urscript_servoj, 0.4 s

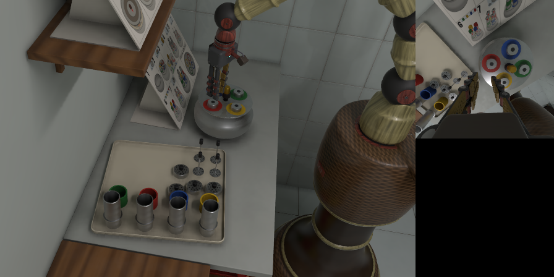R joints 16 13 25 90 -1 51 33, 583 -167 225, 0 -2 -100, -76 -66 1, 33. Torso joints 251. Camera 883 1023 1168, -17 -70 -69, -98 15 9
servoj([0.2875, 0.2260, 0.4417, 1.5747, -0.0185, 0.8888, 0.5802])
rq_move(191)
set_torso([0.251])

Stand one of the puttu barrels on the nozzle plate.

servoj([0.1304, 0.3319, 0.4150, 1.4604, -0.0127, 0.9226, 0.6457])
rq_move(135)
